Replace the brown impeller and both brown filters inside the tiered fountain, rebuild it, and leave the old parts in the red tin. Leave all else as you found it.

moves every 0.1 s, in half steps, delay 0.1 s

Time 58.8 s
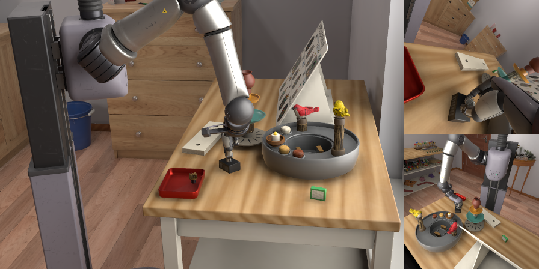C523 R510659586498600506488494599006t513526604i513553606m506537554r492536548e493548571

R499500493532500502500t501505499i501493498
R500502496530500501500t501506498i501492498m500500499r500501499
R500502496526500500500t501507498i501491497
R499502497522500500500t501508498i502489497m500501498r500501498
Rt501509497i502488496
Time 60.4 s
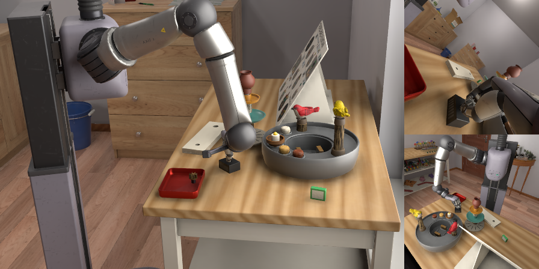C523 R510658586498591541488460591006t513526604i513553605m506538553r492536547e494558557

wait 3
R499504502
R499506502
R499510502
Rt501504499i501494498
Ri501492498m500500499r500500499
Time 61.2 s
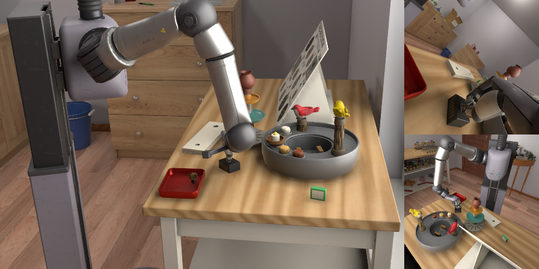C523 R510658586498591541488460591005t513527604i513553605m506537555r492535549e494558557

R499508504t501504499i502490497m500501499r500501499
Rt501505499i502489497m500501498r500501498
Rt501506499i502487496
hold
R498504506494500500500
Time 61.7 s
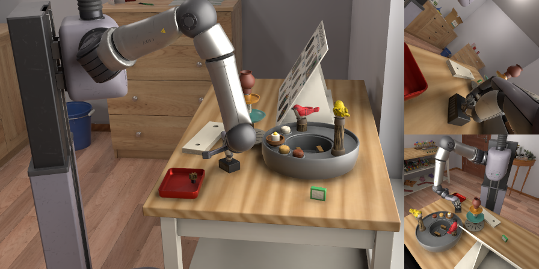C523 R510658585498591540488460591004t513529603i513553605m506538553r492536548e494559557

R496498509479500498500
R496498511467500495500e491454537
R497500514459500494500e491450550
R496502509463500496500t501506498i502490497e493460545
R498504506475500497500t501505498i501492497e496478531
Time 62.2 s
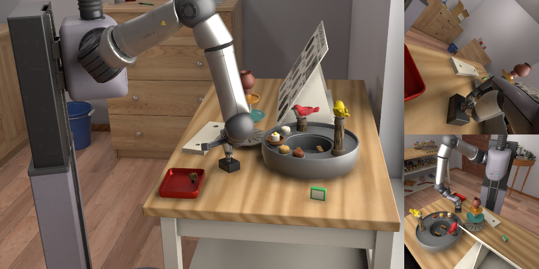C523 R510658586499596529487471595005t513527604i513552605m506538553r492536547e494553562

Rt501504499i501493498
R499504502t500502500i500496499
Rt501503500i501495499m500500501r500500501
Ri501492498
Rt501505499i501491497
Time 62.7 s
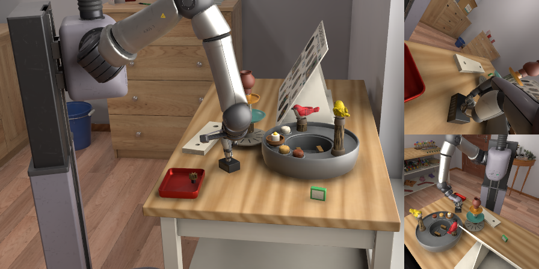C523 R510659587501599516487485598005t513527603i513553605m506538553r492536547e493550566

Rt501506498i502489496r500500499
Rt501508498i502488496m500500499
R499500504492502499500
R497500507482502497500
R498502510474502496500
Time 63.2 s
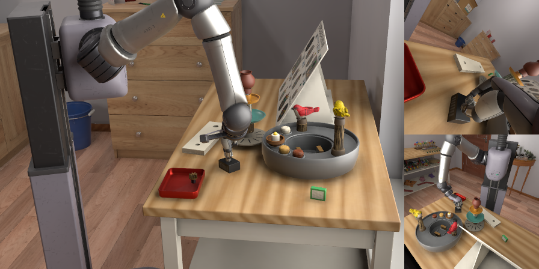C523 R510659587501599515487486598004t513528603i513552605m506538553r492536547e493549567

R496504509471500497500
R498504506477500497500t501507498i501490497
Rt502509497i502489496
hold
R500502500
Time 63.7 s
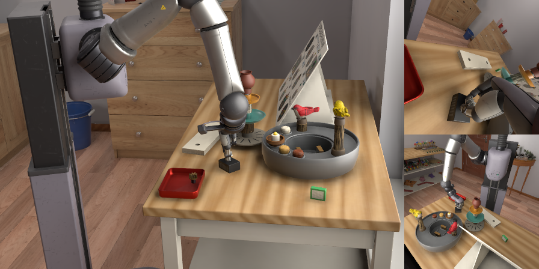C523 R510659587503600498488502599005t513527604i513551605m506538553r492536547e492545575

hold
hold
R499502497t500505499i500495499
R500500494t499500500i499500500
R501500492t500498500i500502500
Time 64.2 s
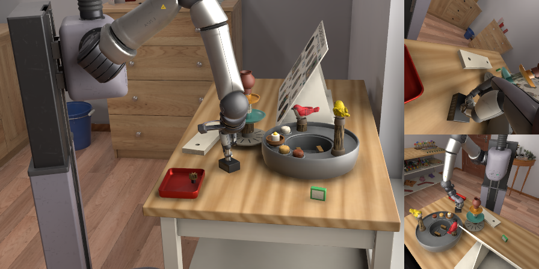C523 R510659587503600498488503599005t514527604i513551605m506538553r492536547e492545575

R501500492t500497500i500503500
R500498494t501496500i501503500
R500498494t500494500i500506500m500499502r500499502
R500498496t500494500i500507500m500499506r500498505
Ri499507500m500498506r500498506
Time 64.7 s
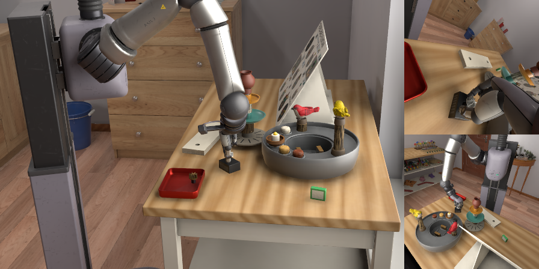C523 R510659586503600498488503599012t514522604i513556605m506538553r492536547e492545574

Rt499497500i499503500m500499506r500499505
Rm499500504r500500504
Rt499499501m499501503r500500503
hold
R499498502502496501500
